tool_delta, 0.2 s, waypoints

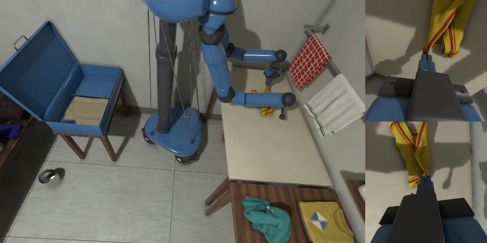R 683 834 768, 26 80 54, 94 -35 7, 2. L 697 834 976, 15 99 1, -99 15 -8, 2. Base. Camera 1215, 8 81 58, 99 -10 0

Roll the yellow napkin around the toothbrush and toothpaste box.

R491509492510507503498 L500511492499499498498 B500500500
